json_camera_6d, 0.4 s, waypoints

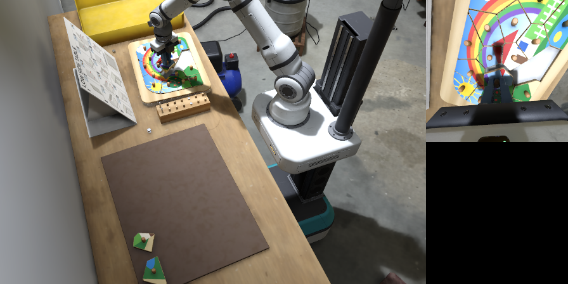R -196 -343 1667, 0 60 80, 73 -55 41, 11. Base. Camera 2078, -1 -60 -80
{"arm": {"position": [-0.196, -0.343, 1.667], "rotation": [-0.688, -0.580, 0.436, 0.726, -0.553, 0.409], "gripper": 0.011}, "base": [0.000, 0.000, 0.000]}

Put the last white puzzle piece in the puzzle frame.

{"arm": {"position": [-0.198, -0.331, 1.681], "rotation": [-0.688, -0.587, 0.426, 0.725, -0.553, 0.410], "gripper": 0.000}, "base": [0.000, 0.000, 0.000]}
